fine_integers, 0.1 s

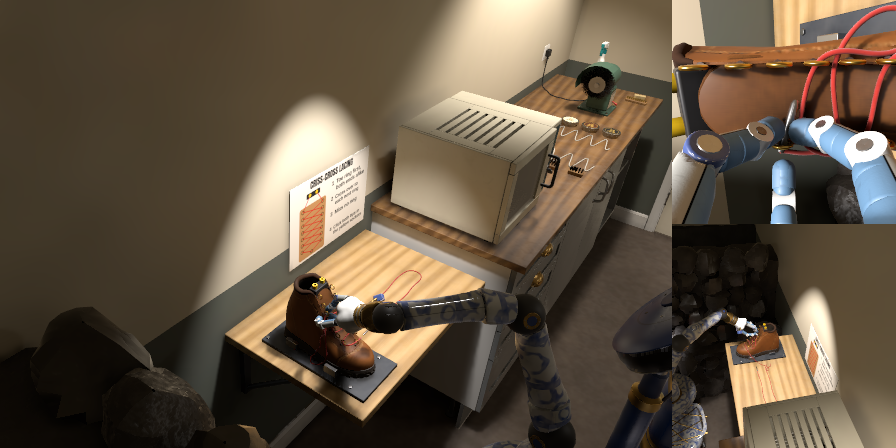R 671 61 977, 77 -32 -55, -31 56 -77, 18, tips 0 -8 147, 8 8 147, -27 16 147. Base. Camera 121 1125 2038, 38 -75 -54, -87 -48 5
67066,6057,97703,-8568,21250,-8657,1818,0,-818,14737,810,805,14658,-2742,1584,14681,0,0,0

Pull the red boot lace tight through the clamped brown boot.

67071,6119,97675,-8502,21321,-8743,1771,0,-606,14610,438,1079,14515,-2756,1579,14675,-14,3,3
